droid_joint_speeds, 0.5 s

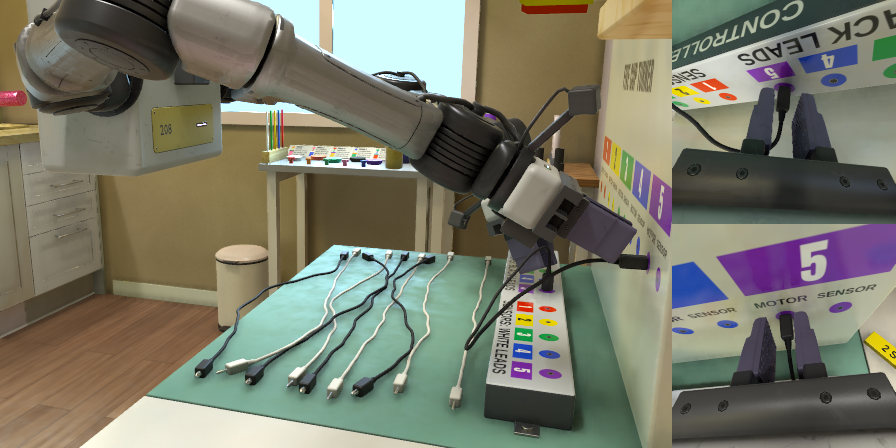R joints 104 46 -124 88 27 -34 -89, 726 -338 178, 88 -2 -47, -2 -100 0, 20. L joints 83 3 -96 61 75 -57 26, 671 -78 77, 36 -27 -89, 59 81 0, 20. Torso joints 377. Base. Camera 628 -980 323, -26 94 -22, 96 27 1

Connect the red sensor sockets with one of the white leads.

[0.12, 0.10, 0.02, 0.34, 0.05, -0.64, 0.18, 0.66, 0.24, 0.17, -0.03, 0.38, 0.15, -0.36, -0.03, 0.68, 0.007, 0.000, 0.000, 0.000]
